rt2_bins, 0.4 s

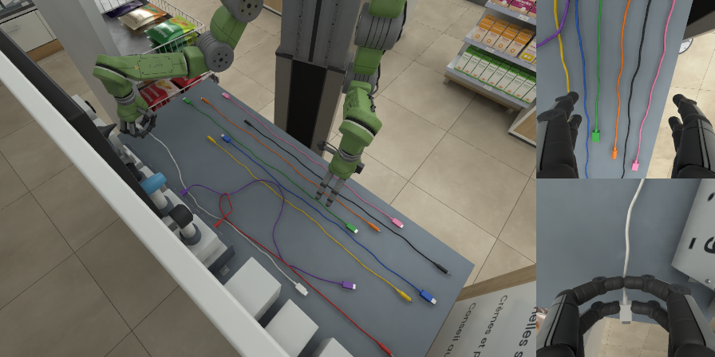R 402 -441 46, 0 0 -100, 99 -13 0, 0, tips 18 -8 130, 18 5 130, -18 14 129, -18 -14 130. L 350 237 69, 0 0 -100, -96 26 0, 126, tips 18 74 147, 18 -74 147, -18 -74 147, -18 74 147. Base. Camera 843 216 821, -48 -20 -85, -39 92 1

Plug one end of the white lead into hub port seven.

0 135 163 146 129 127 185 255 128 128 128 128 128 128 128 128 128 128 128 128 128 128 128 128 128 128 0 128 128 128 128 128 128 128 128 128 128 128 128 128 128 128
